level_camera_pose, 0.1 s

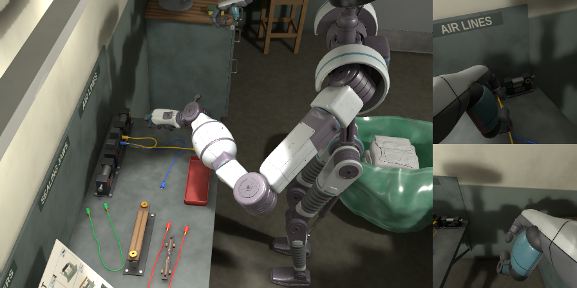R 90 1133 1991, -17 90 -41, -92 0 39, 11, tips 24 36 134, 26 81 135, 9 54 93. L -166 1339 1524, -21 89 40, 97 23 -1, 14, tips 24 -34 133, 26 -82 135, 9 -54 93. Base. Camera 1464, 4 68 73, 100 -5 0
R522783748483590459408500539011t500500500i500500500m500500500 L459835631479589540597523499014t500500500i500500500m500500500 B500500500

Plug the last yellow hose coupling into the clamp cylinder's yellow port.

Ri500500501m500500499 L462834631493589545594520474014m500500499
